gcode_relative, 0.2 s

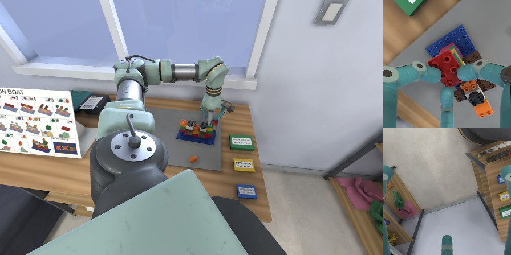R 426 -154 382, 0 0 -100, 0 100 0, 142, tips 0 -82 147, 71 41 147, -71 41 147. L 406 468 121, 2 -3 -100, -72 -69 0, 23, tips 0 22 132, 15 -9 132, -16 -9 131. Base. Head 59 46. Camera 66 70 610, 35 60 -72, 86 -51 0

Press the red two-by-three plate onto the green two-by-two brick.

T2 G91 G1 X1.0 Y-0.2 Z-2.2 A-0.1 B-0.1 C0.1 S7.9
